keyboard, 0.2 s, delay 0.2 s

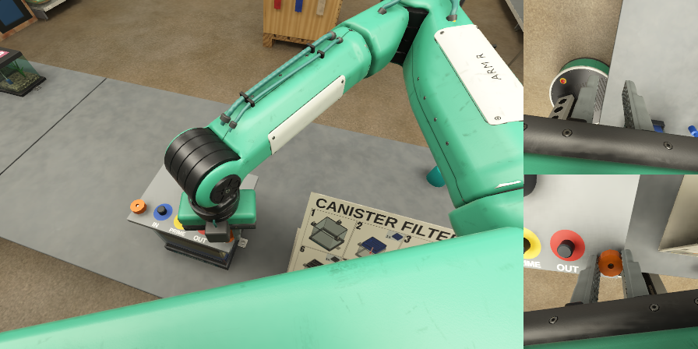R -63 439 166, 1 100 0, 100 -1 3, 25. L -558 319 172, 0 100 -1, 30 1 95, 28. Base. Camera 636, 0 83 56, 100 0 0

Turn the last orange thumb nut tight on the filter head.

R> e2 x6
